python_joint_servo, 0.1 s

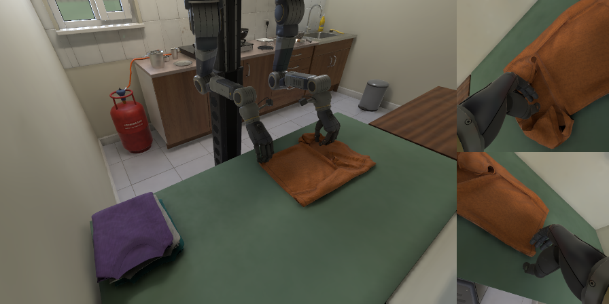R joints 25 -25 -29 114 -16 -55 7, 363 -153 835, 0 0 -100, 100 -9 0, 45, tips 15 17 124, 21 77 125, 4 77 125, -13 77 122, -28 80 109. L joints -11 2 -4 98 -5 -71 11, 438 113 832, -13 1 -99, -99 8 13, 8, tips 16 -35 124, 21 -58 125, 4 -58 125, -12 -58 122, -28 -61 109. Torso joints 658. Base. Camera 829 -627 1354, -66 44 -61, 57 82 -2
right.servo_j([0.440, -0.433, -0.499, 1.988, -0.276, -0.957, 0.121])
right.gripper.move(0.045)
right.move_thumb(0.015, 0.017, 0.124)
right.move_index(0.021, 0.077, 0.125)
right.move_middle(0.004, 0.077, 0.125)
right.move_ring(-0.013, 0.077, 0.122)
right.move_little(-0.028, 0.080, 0.109)
left.servo_j([-0.191, 0.037, -0.077, 1.719, -0.091, -1.243, 0.195])
left.gripper.move(0.008)
left.move_thumb(0.016, -0.035, 0.124)
left.move_index(0.021, -0.058, 0.125)
left.move_middle(0.004, -0.058, 0.125)
left.move_ring(-0.012, -0.058, 0.122)
left.move_little(-0.028, -0.061, 0.109)
torso.move(0.658)
base.move(0.000, 0.000, 0.000)

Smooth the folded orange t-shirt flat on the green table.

right.servo_j([0.439, -0.437, -0.488, 1.956, -0.273, -0.920, 0.123])
right.move_little(-0.027, 0.079, 0.109)
left.servo_j([-0.190, 0.030, -0.077, 1.696, -0.089, -1.214, 0.189])
left.gripper.move(0.004)
left.move_thumb(0.016, -0.039, 0.123)
left.move_index(0.021, -0.055, 0.125)
left.move_middle(0.004, -0.057, 0.125)
left.move_little(-0.028, -0.060, 0.109)
